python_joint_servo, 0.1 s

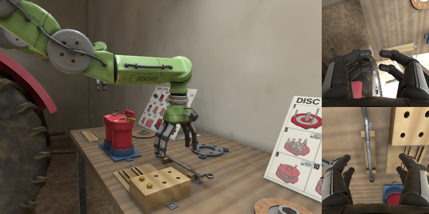R joints 7 17 25 49 145 110 -42, 574 -250 886, 0 2 -100, -100 0 0, 114, tips 18 -66 148, 18 64 148, -18 63 148, -18 -64 149. L joints 30 17 46 45 53 -138 99, 528 458 1032, 0 0 -100, -24 -97 0, 15, tips 19 15 131, 18 -16 131, -18 -15 131, -18 16 131. Torso joints 845. Base. Camera 195 -734 1109, 54 83 -14, 84 -54 2
right.servo_j([0.116, 0.294, 0.439, 0.853, 2.536, 1.927, -0.741])
right.gripper.move(0.114)
right.move_thumb(0.018, -0.066, 0.148)
right.move_index(0.018, 0.064, 0.148)
right.move_middle(-0.018, 0.063, 0.148)
right.move_ring(-0.018, -0.064, 0.149)
left.servo_j([0.528, 0.297, 0.802, 0.785, 0.922, -2.415, 1.725])
left.gripper.move(0.015)
left.move_thumb(0.019, 0.015, 0.131)
left.move_index(0.018, -0.016, 0.131)
left.move_middle(-0.018, -0.015, 0.131)
left.move_ring(-0.018, 0.016, 0.131)
torso.move(0.845)
base.move(0.000, 0.000, 0.000)

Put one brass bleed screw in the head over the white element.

right.servo_j([0.126, 0.250, 0.469, 0.885, 2.523, 1.960, -0.767])
right.gripper.move(0.113)
right.move_thumb(0.018, -0.064, 0.147)
right.move_index(0.018, 0.064, 0.146)
right.move_middle(-0.018, 0.063, 0.146)
right.move_ring(-0.018, -0.066, 0.146)
left.servo_j([0.528, 0.298, 0.801, 0.785, 0.921, -2.413, 1.724])
left.move_thumb(0.019, 0.016, 0.131)
